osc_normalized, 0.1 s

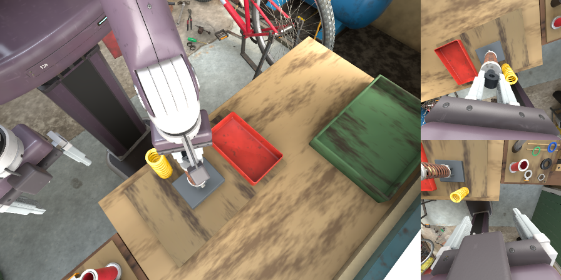R 337 -239 333, -1 0 -100, 0 -100 0, 94. L 468 -53 272, -1 0 -100, -68 -73 1, 29. Base. Camera 620 -158 721, -27 31 -91, 81 59 -4

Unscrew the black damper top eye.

[0.000, 0.000, 0.000, 0.000, 0.000, 0.000, -1.00, -0.002, 0.000, 0.002, -0.001, 0.000, -0.005, 1.00, 0.000, 0.000, 0.000]
